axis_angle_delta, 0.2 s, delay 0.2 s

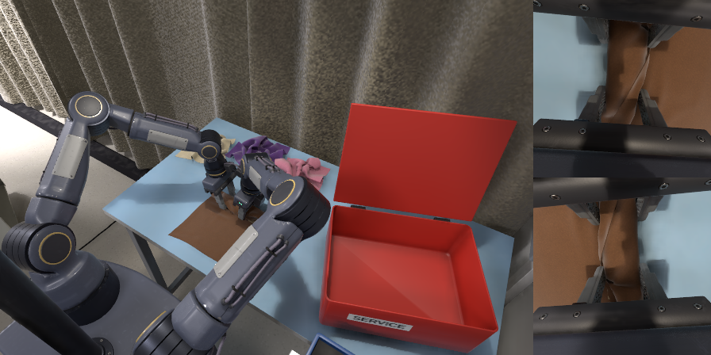R 521 -30 19, 0 19 -98, 100 0 0, 46. L 522 48 18, 1 -19 -98, -100 0 -1, 45. Base. Camera -18 -448 868, 59 37 -72, 54 -84 0

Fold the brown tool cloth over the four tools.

right position: 0.0 0.1 -0.1; rotation: 0.29 -0.95 0.10 0.3; gripper: 4.5
left position: 0.0 -0.1 0.0; rotation: -0.52 0.70 0.49 0.2; gripper: 4.3
base: 0.0 0.0 0.0
